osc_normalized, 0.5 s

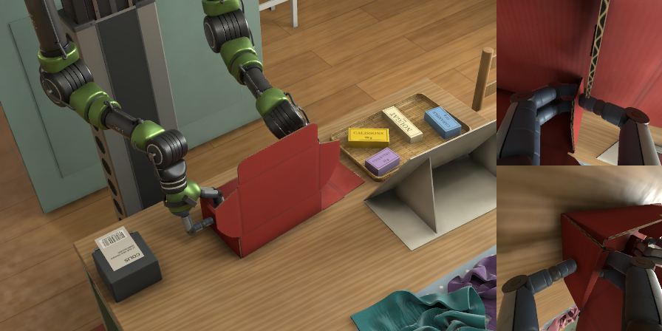R 485 -69 43, 27 54 -80, -20 84 50, 9, tips 0 -12 126, 12 15 131, -12 14 131. L 533 164 26, 17 -19 -97, -4 98 -20, 0, tips 0 6 126, 12 -8 130, -12 -7 129. Base. Camera 1532 -591 1293, -63 38 -68, 57 82 -7

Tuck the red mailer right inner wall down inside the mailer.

[-0.002, 0.000, 0.013, 0.137, -0.001, 0.054, 1.00, 0.000, -0.002, 0.004, 0.000, -0.015, -0.011, 0.000, -0.022, -0.017, 0.000, 0.000, 0.000, 0.000, 0.000, 0.000, 1.00, 0.000, 0.000, 0.000, 0.000, 0.000, 0.000, 0.000, 0.004, -0.006, 0.000, 0.000, 0.000]
